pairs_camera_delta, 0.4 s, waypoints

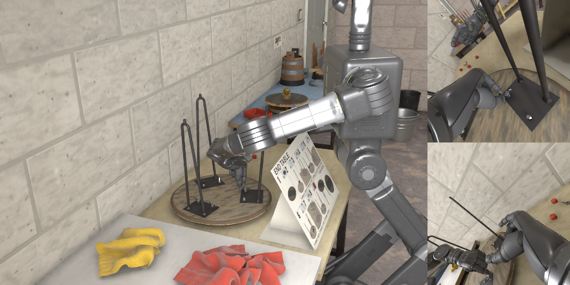R 176 -22 1798, -61 35 -70, -79 -19 59, 54, tips 15 -2 125, 15 91 126, 6 44 74, -10 40 66, -22 39 60. L 107 163 1657, 14 91 40, -47 41 -78, 0, tips 15 -39 125, 16 -56 126, 6 -44 68, -10 -41 60, -21 -41 55. Base. Camera 818, -4 -93 -37

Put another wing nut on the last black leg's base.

R: position x=-20 y=-58 z=+49 rotation rx=+6.0 ry=-2.7 rz=-24.7 grip=-26 thumb thumb_x=+0 thumb_y=+19 thumb_z=+0 index index_x=+0 index_y=-17 index_z=+0 middle middle_x=+0 middle_y=-1 middle_z=+0 ring ring_x=+0 ring_y=+0 ring_z=+0 little little_x=+0 little_y=+0 little_z=+0 | L: position x=+0 y=-18 z=-4 grip=+6 thumb thumb_x=+0 thumb_y=+8 thumb_z=-1 index index_x=-1 index_y=-7 index_z=-1 middle middle_x=+0 middle_y=+1 middle_z=+2 ring ring_x=+0 ring_y=+0 ring_z=+2 little little_x=+1 little_y=+1 little_z=+1 | base forward=+0 left=+0 turn_left=+0.0
